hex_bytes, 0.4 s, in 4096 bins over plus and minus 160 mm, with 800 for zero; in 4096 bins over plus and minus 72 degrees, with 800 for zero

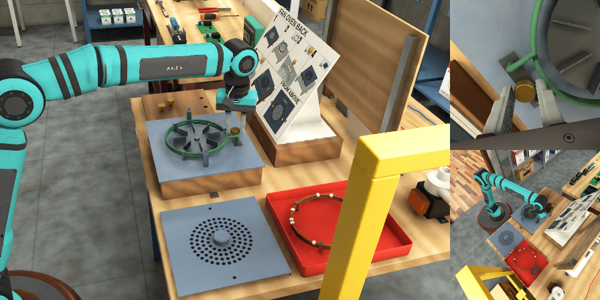R 49 698 1068, 0 100 0, -100 0 9, 28. Camera 1649, 2 59 81, 100 -3 0

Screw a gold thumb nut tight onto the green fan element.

8087FF8078047FF2AFBDB
